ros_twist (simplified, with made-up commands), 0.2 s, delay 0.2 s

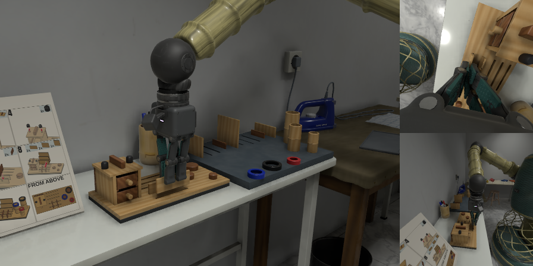R 581 239 65, 0 0 -100, 99 -11 0, 3. Camera 20 766 377, 65 -71 -28, -73 -68 2

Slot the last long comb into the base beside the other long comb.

twist: {linear: {x: 0.013, y: -0.009, z: -0.024}, angular: {x: 0.26, y: -0.03, z: 0.00}}
gripper: {position: 0.000}
